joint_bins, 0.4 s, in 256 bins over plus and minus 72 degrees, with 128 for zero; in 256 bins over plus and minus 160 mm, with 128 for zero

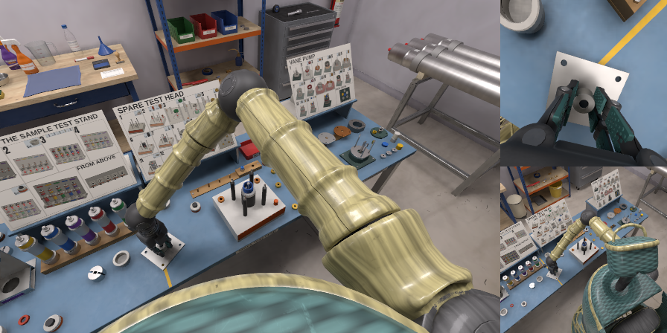R joints 94 -6 45 95 -89 -45 57, 570 197 27, 0 0 -100, 66 -75 0, 29. Torso joints 840. Head -16 48. Camera 126 -22 886, 64 -19 -74, -28 -96 0

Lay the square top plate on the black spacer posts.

130 129 130 131 128 127 130 43 125 128 128
